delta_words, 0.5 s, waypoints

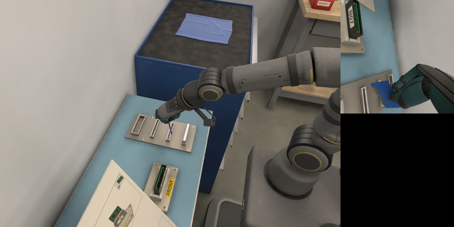R 14 553 502, 1 91 42, -98 8 -16, 0, tips 13 33 104, 18 42 105, 4 44 104. Camera 662, 3 72 69, 100 -4 0

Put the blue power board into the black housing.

R left 20 up 20 near 45 tipnear 1 ccw 38 tipright 14t503523488i498482491m500493496
